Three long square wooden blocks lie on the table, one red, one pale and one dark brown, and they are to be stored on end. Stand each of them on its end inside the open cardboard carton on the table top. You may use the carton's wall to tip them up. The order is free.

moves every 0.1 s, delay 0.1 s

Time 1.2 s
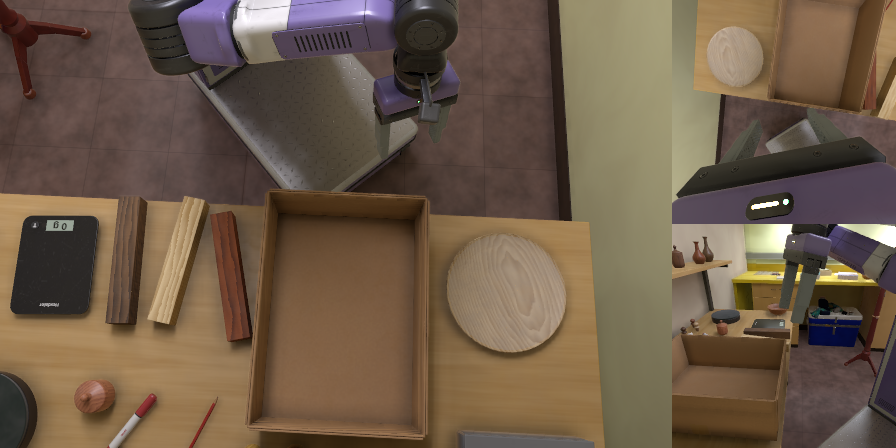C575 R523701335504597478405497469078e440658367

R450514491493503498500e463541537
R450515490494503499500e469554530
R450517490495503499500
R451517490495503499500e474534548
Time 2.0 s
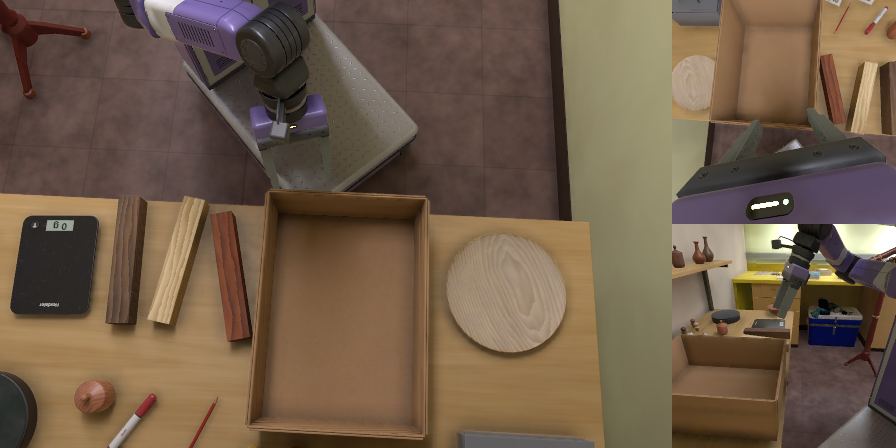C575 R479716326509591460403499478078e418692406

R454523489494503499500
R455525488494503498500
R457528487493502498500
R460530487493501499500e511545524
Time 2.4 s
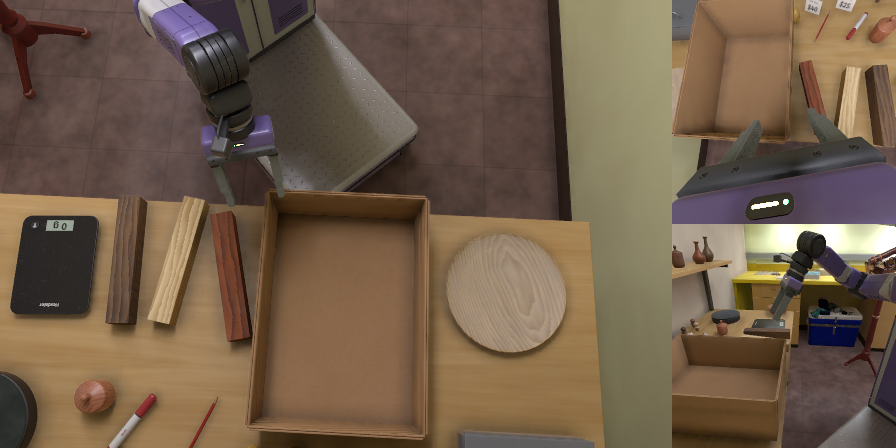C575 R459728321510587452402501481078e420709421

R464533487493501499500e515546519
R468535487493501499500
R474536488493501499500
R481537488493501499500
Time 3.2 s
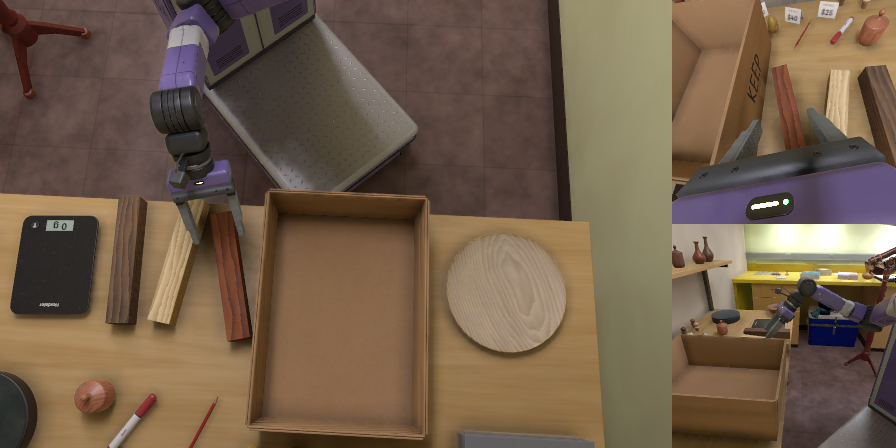C575 R441758311512576436402500481078e434740432

R502511497
R502505499
R501501500
hold
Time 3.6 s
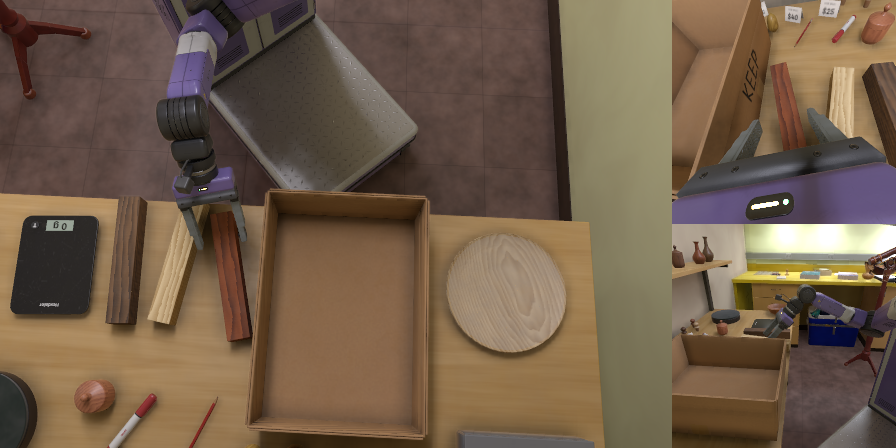C575 R441762310513575435402500481078e436743433

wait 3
R500498500
R500497501
R501498501
hold
hold
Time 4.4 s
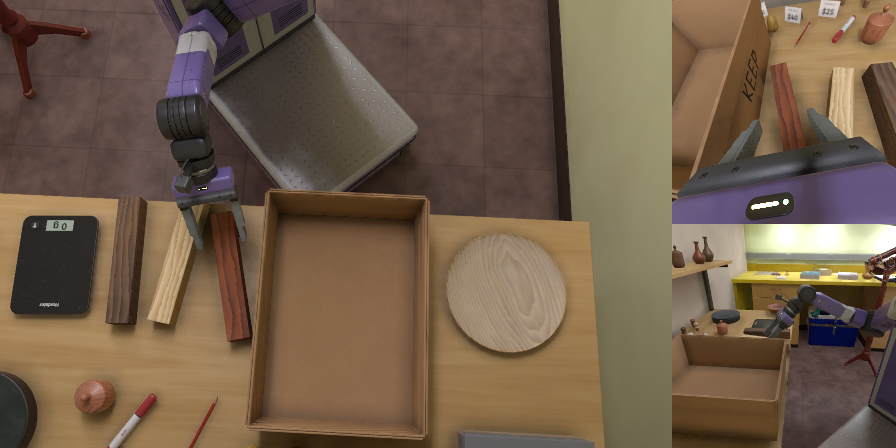C575 R441762310512575435402500481078e436743433

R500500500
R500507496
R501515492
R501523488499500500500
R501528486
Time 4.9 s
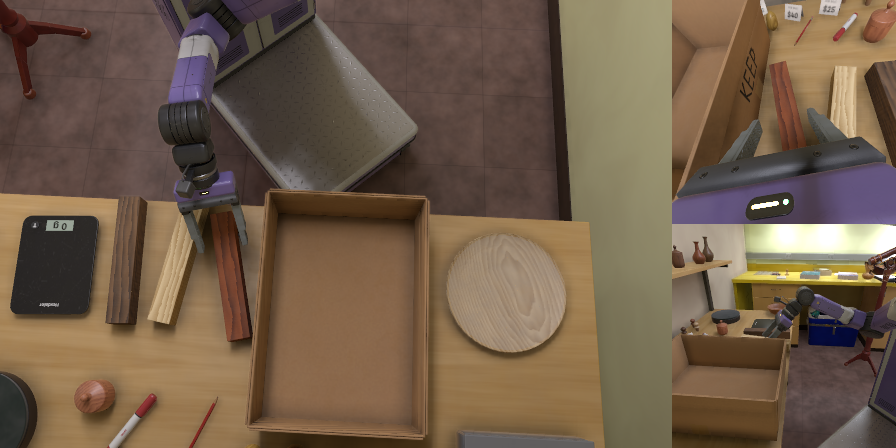C575 R441766307513575435402500481078e438746431

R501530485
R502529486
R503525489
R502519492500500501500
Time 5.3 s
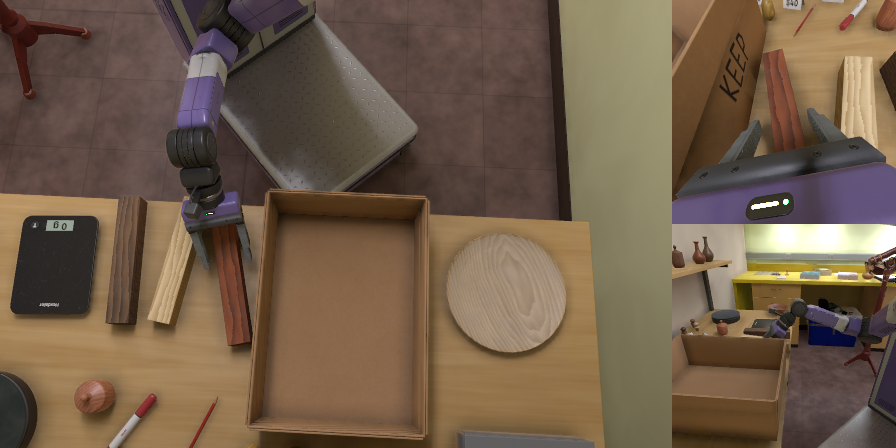C575 R442780301513574434402500481078e442750428

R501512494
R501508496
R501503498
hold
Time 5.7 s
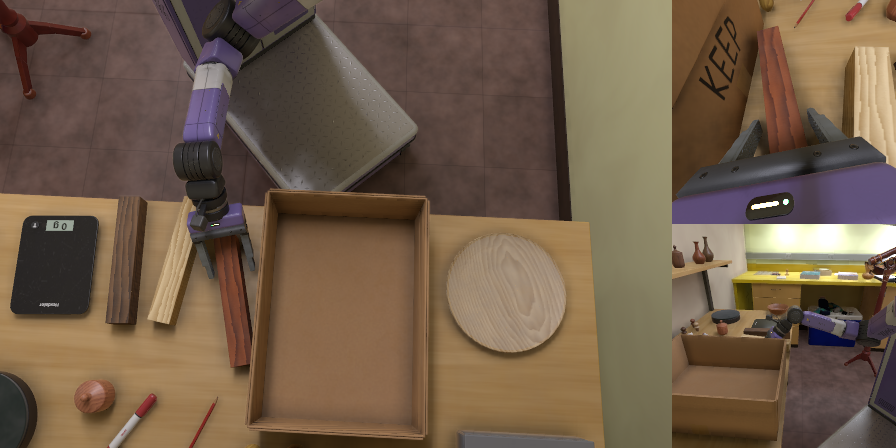C575 R443785298512574434402500481078e443752426

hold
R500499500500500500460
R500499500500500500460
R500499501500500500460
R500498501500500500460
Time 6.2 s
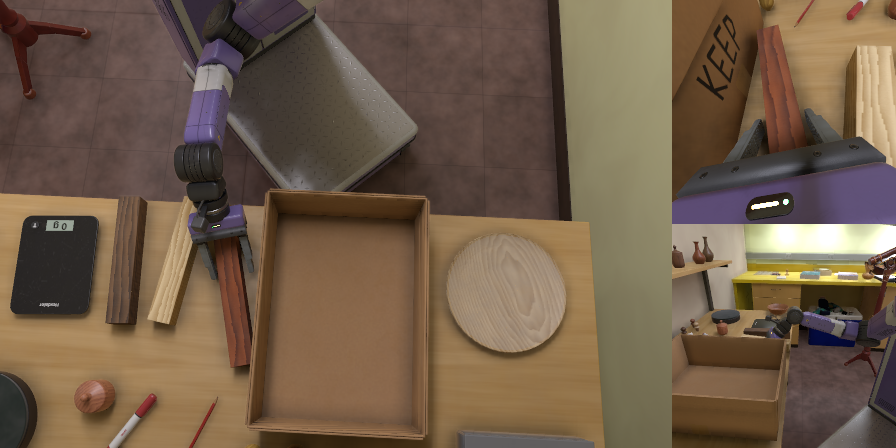C575 R442785298512574434402500481049e443752426

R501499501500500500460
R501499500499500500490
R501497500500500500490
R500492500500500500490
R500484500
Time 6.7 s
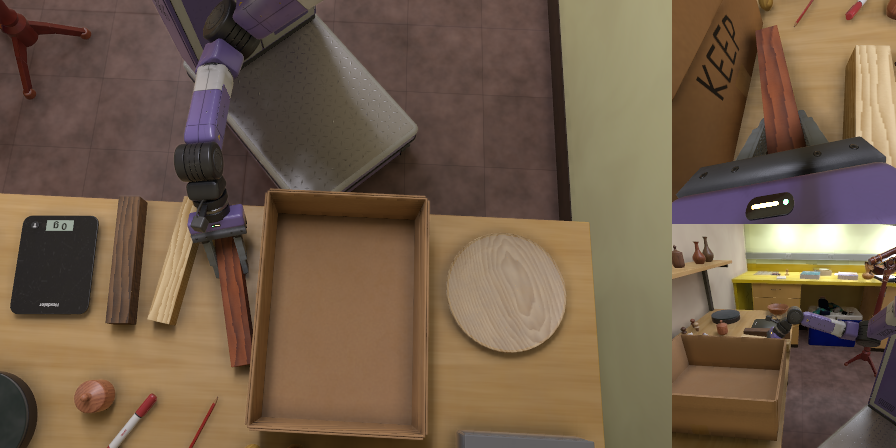C575 R443785298512575435402500482047e443751426

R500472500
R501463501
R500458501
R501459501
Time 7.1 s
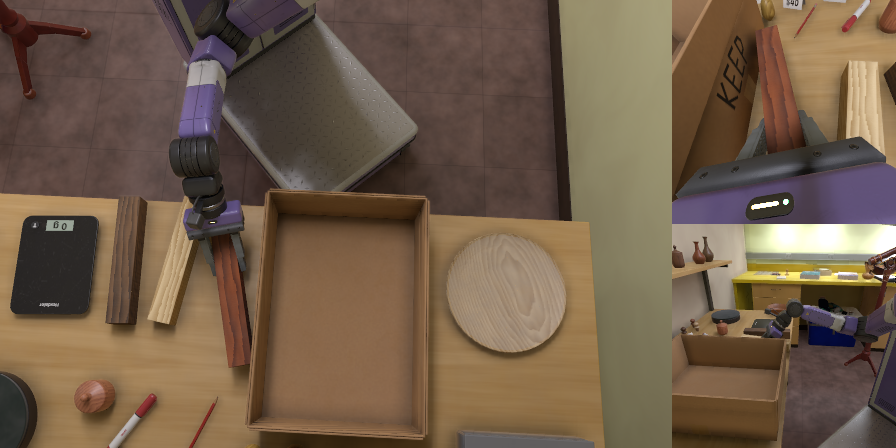C575 R443773298512575435402500482047e437745424

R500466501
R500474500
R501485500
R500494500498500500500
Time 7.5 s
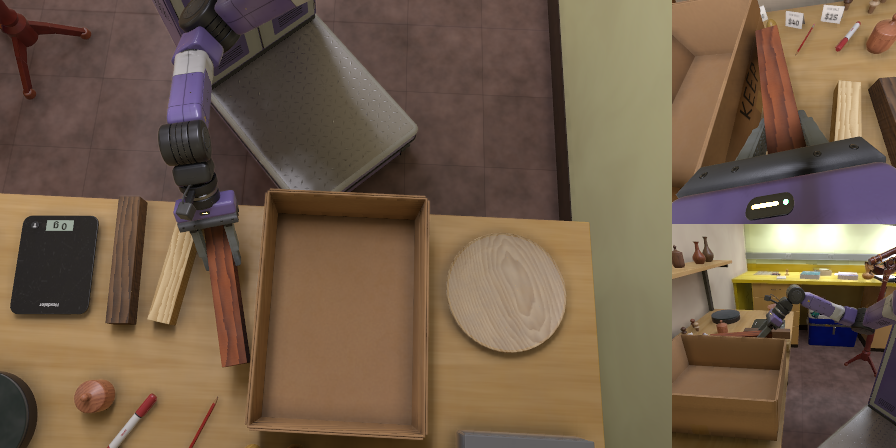C575 R442760298512575435402500481047e433740422

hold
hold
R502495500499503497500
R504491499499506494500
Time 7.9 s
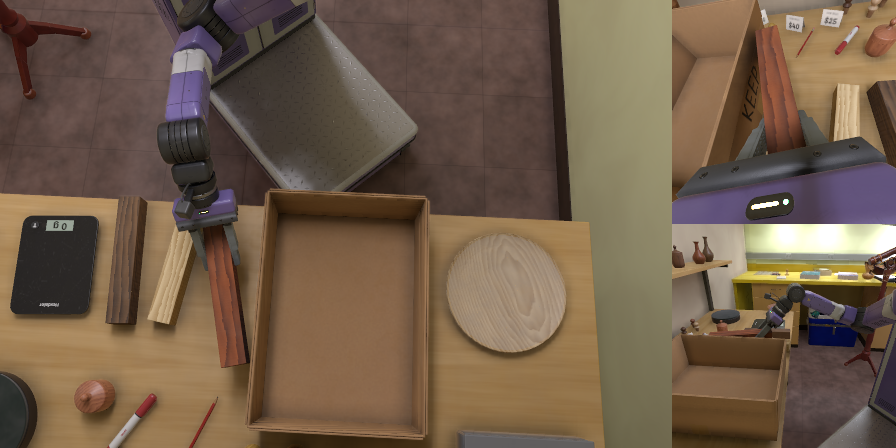C575 R442760298512575435402500482047e434740422

R507487498499509491500
R509483497500511489500
R512480495501511488500
R514477494501511487500
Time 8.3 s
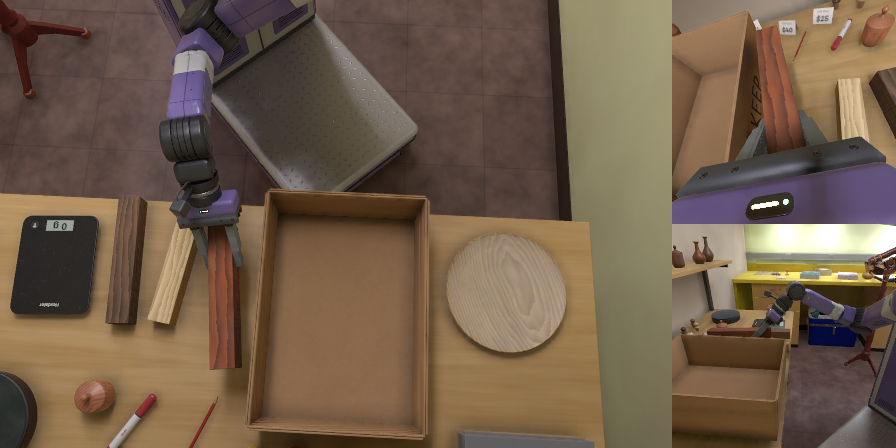C575 R446755297513574434401514497047e434740418

R516473494501511485500
R517471494501511484500
R519470492501510485500
R521469491502510485500
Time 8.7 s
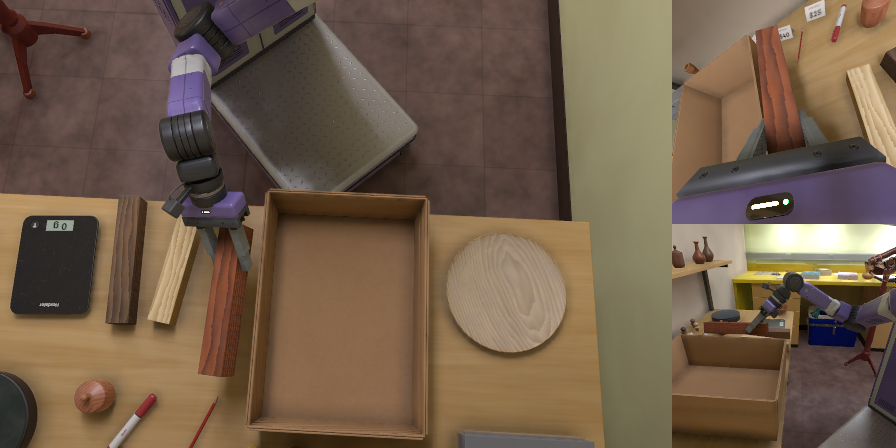C575 R453744294518573434408536515047e432737411

R523468491503509484500
R524467490503508483500
R524468490504508484500
R525469490505508484500
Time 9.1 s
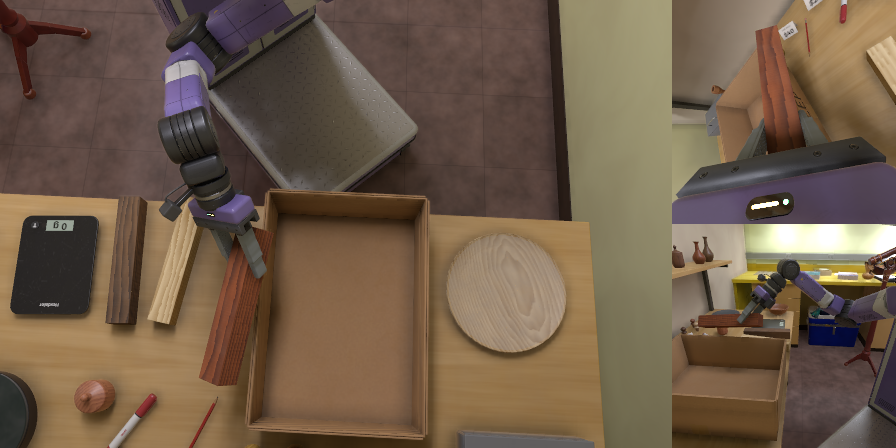C575 R462731289527572436423556530047e431730400

R525471489505508484500
R525473489505508485500
R525475489506507485500
R525477489507507485500
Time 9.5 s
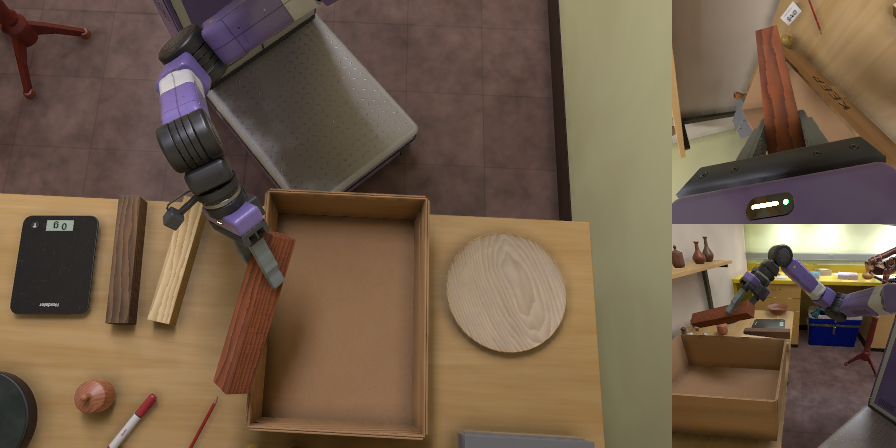C575 R473720284536571440442568545047e431723388

R524482489508507485500
R524485489508507486500
R523488489509508486500
R522491490510508487500
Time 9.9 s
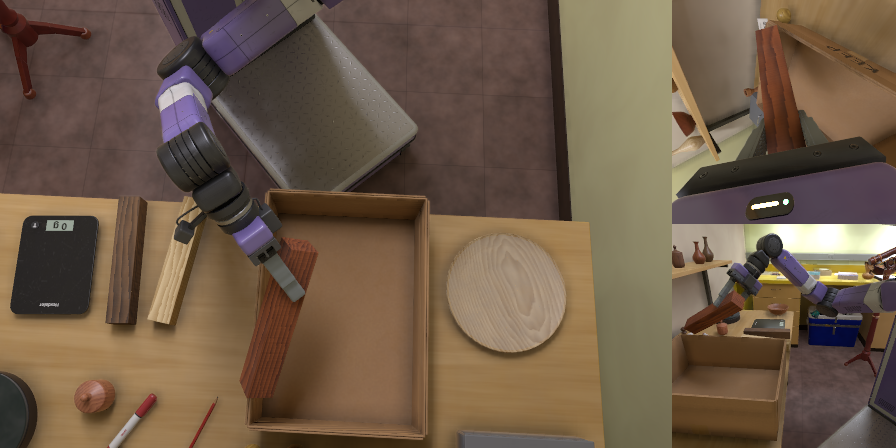C575 R484713279546570446464571561047e434718378

R521495490510507487500
R519498490510507488500
R518500490511507488500
R517502491511508489500
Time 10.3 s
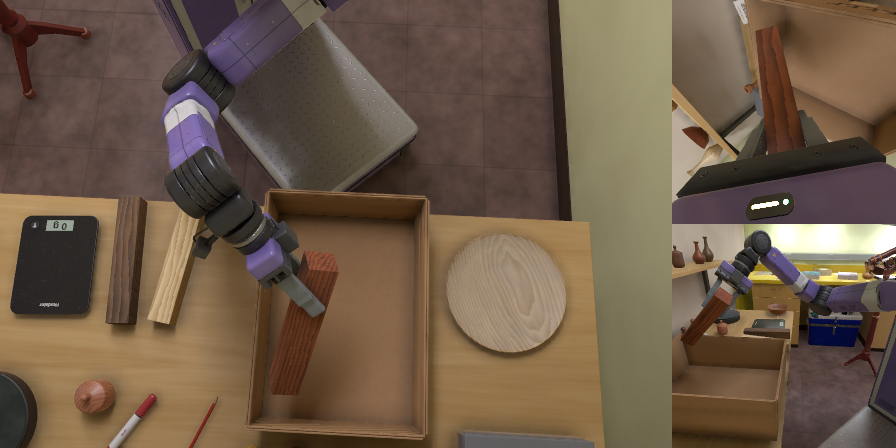C575 R493712274554569453485563576047e439717371

R516505491512508490500
R515508492512508490500
R514510492512508490500
R513511493512509490500
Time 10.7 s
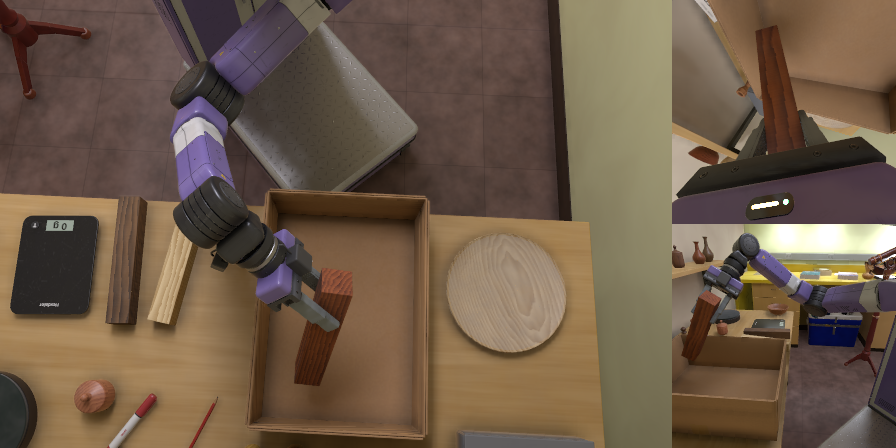C575 R500716270560569460505548588047e443717365

R511512493513510491500
R509514494513510491500
R509515495513510491500
R508515495512511492500
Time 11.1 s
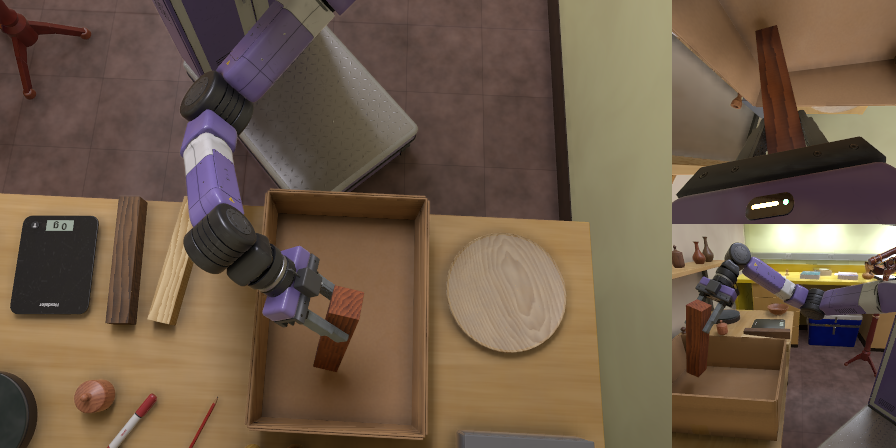C575 R504723266565567465524526594047e447720363

R506515496511511493500
R504516497511511494500
R503516498509510495500
R502515499506507496500
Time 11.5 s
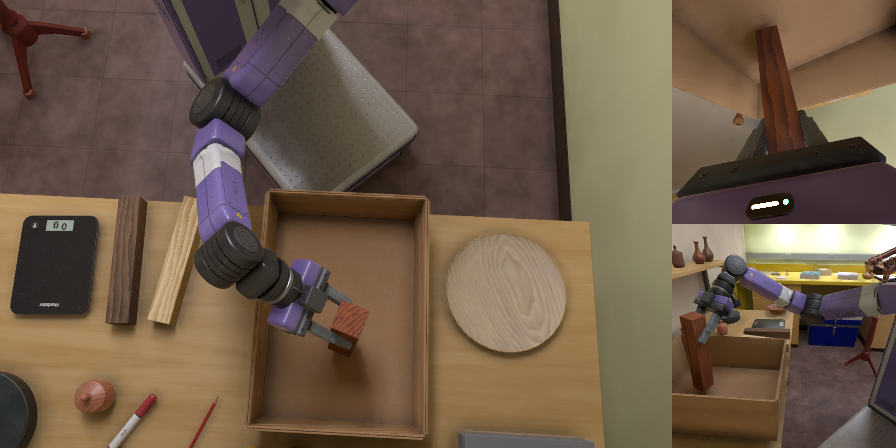C575 R507731264566567466541506591047e449724363

R501514500503504498500
R501511501
R500508501500500500500
R500506501
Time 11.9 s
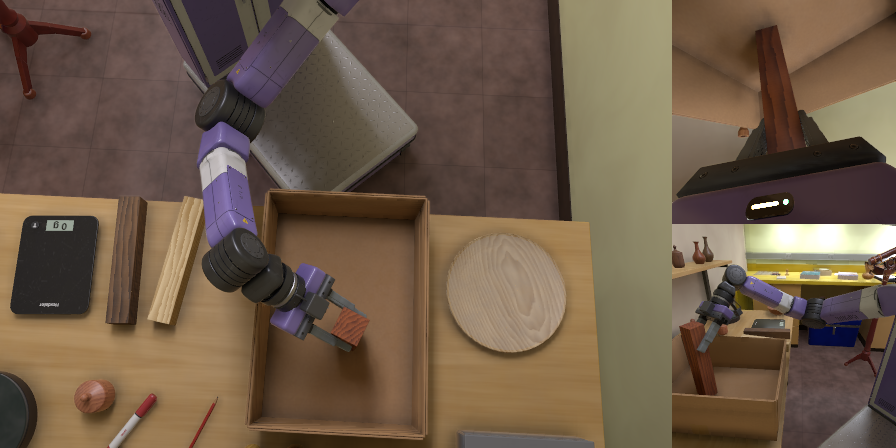C575 R507738264566566465546501589047e450728364

hold
hold
R501503501501500500532
hold
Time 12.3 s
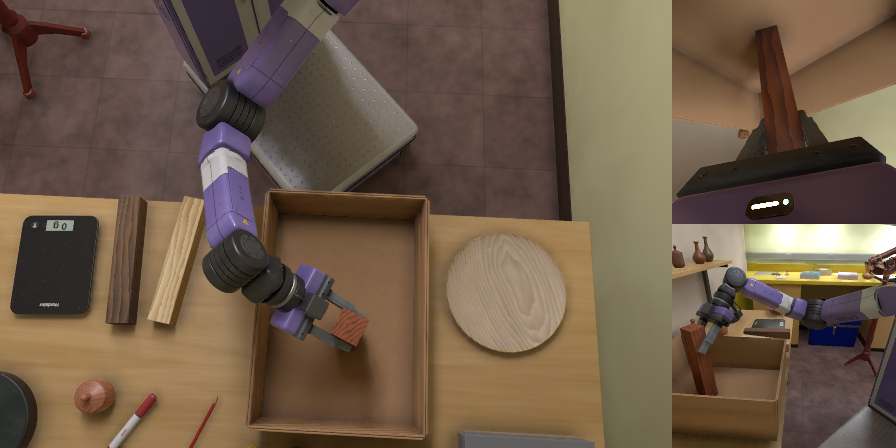C575 R507738264566566465546501589047e450728364

hold
hold
hold
hold
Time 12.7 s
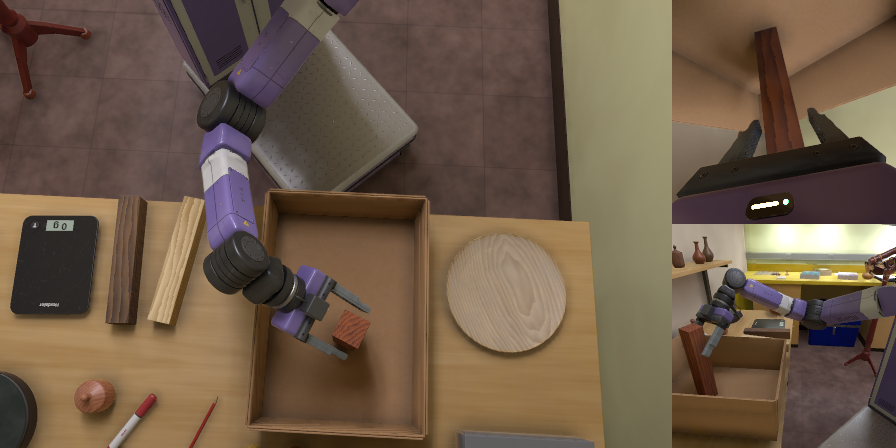C575 R507739264566566466546500589079e450728364

R497496503
R493491505
R487488507498499501500
R482487509496497502500
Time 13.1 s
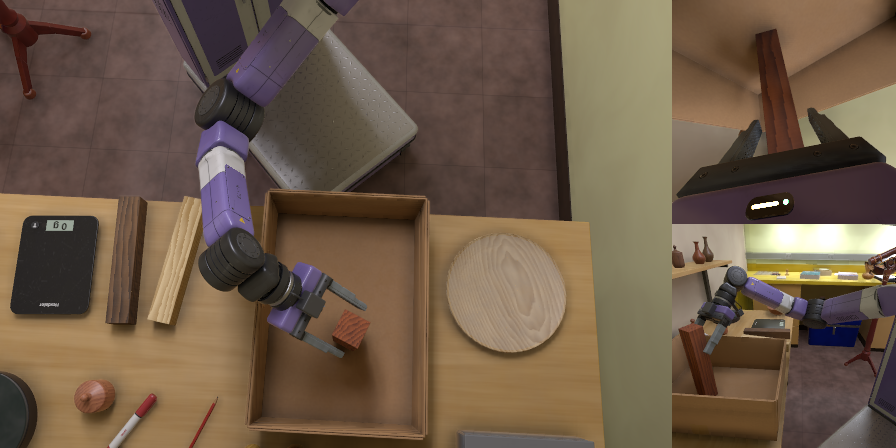C575 R504737265566566465545501589079e448727366

R478487511494495503500
R475489512492493505500
R472492513490491506500
R470494514488490507500
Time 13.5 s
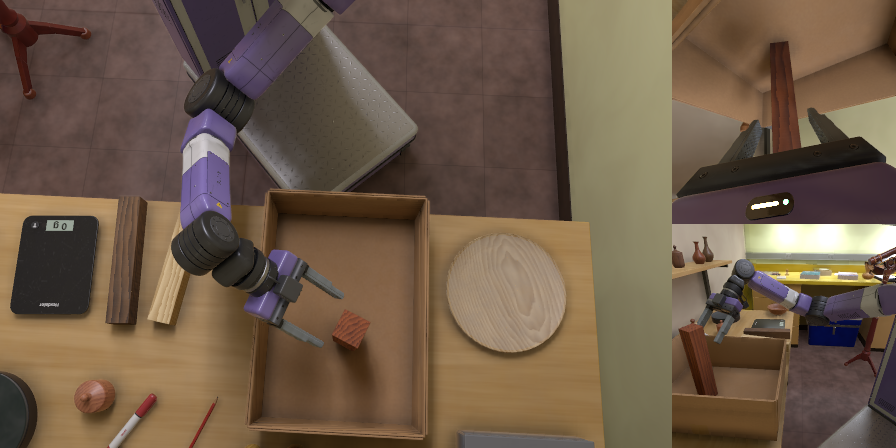C575 R493732270565567464535515592079e443726370

R468495514487490508500
R467497514487490509500e491504516
R466500515486491510500
R466502515486492510500
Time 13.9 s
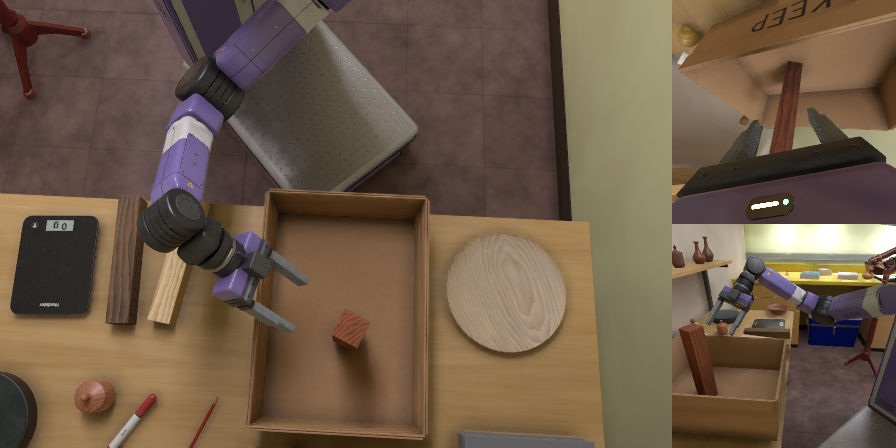C575 R478732276562567459518538591079e439727378

R465503515487492510500
R464505515487493511500
R463507515486494512500
R464508516487494512500
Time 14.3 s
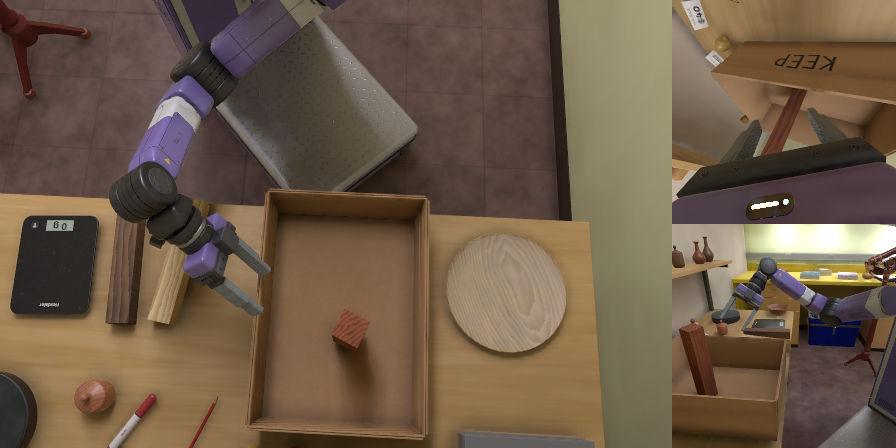C575 R462735283555568452501558582079e435731389

R464508516488494513500
R463510516488494514500
R463511516488494514500
R463511516489494514500
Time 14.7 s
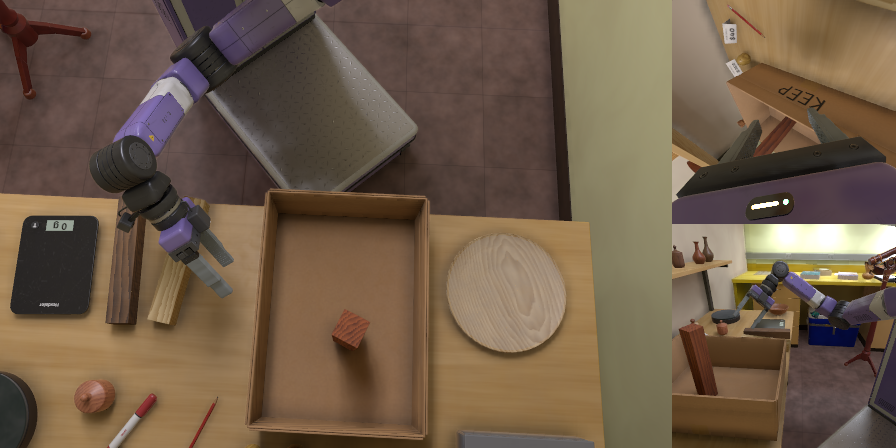C575 R446739290546569444481570569079e434735400

R463512515490494515500
R464513515490494516500
R465513516491495516500
R465513516492495516500
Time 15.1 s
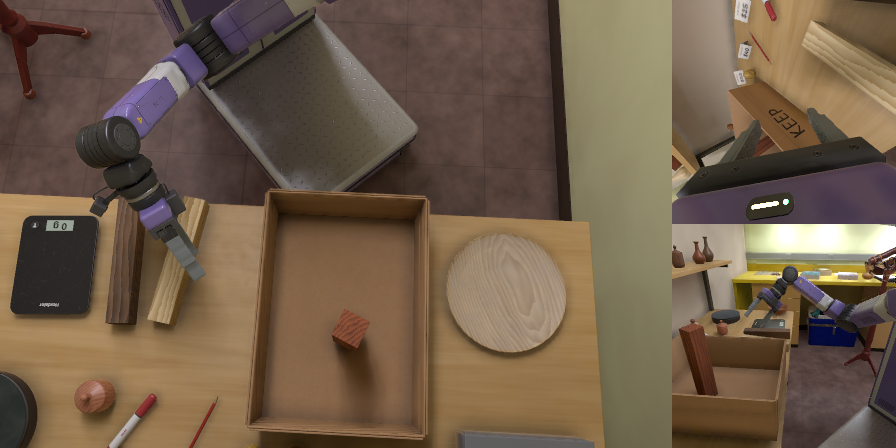C575 R430745297535569437458572556079e434739409

R465513515493495517500
R467514514493494517500
R468514514494494517500
R468513514495494518500
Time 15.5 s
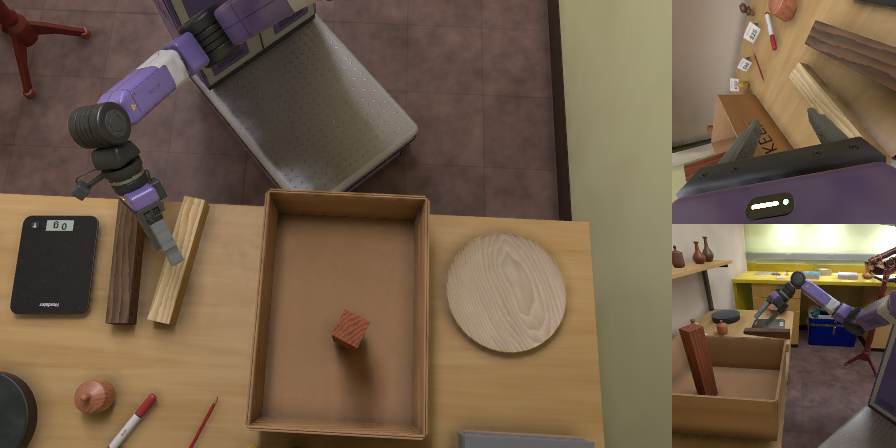C575 R415752303523570432436564544079e435741417

R470512514495494518500
R472512513496493517500
R473512513497493517500
R474512512498492517500
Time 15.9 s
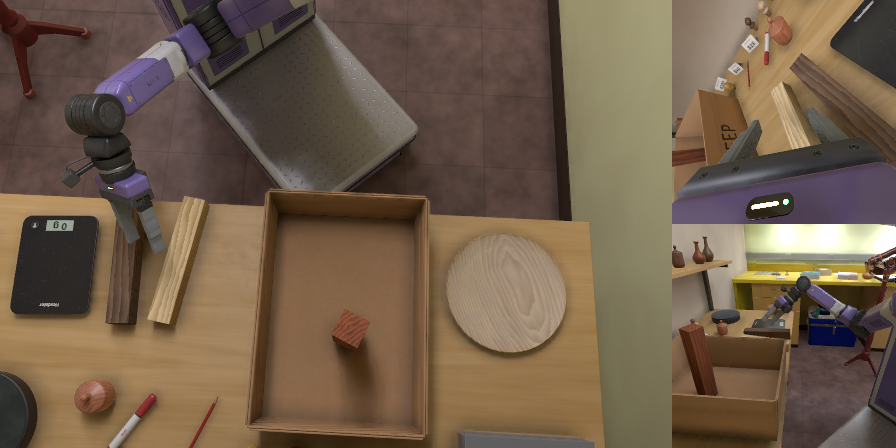C575 R402758309512570430417546532079e436743423

R477511511499492517500
R479509510499491517500
R481508509499490516500
R483508509499489516500
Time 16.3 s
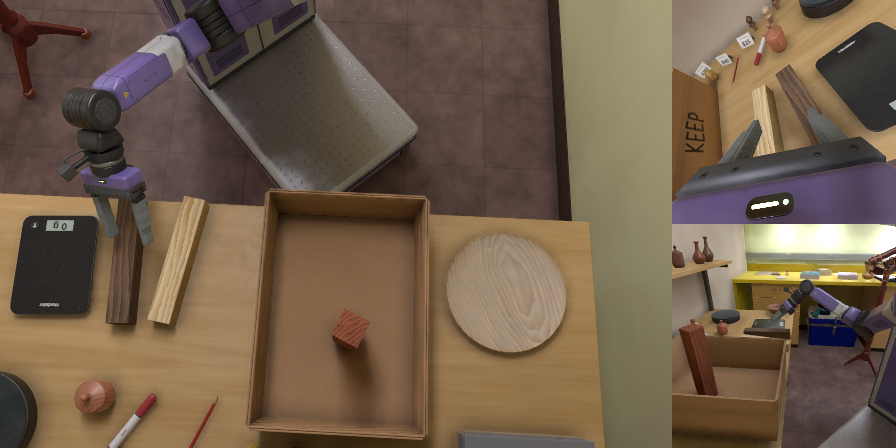C575 R392763313504571430405524519079e436743426

R486506507500489515500
R489505506500490513500
R492503505500492510500
R495502503500494507500
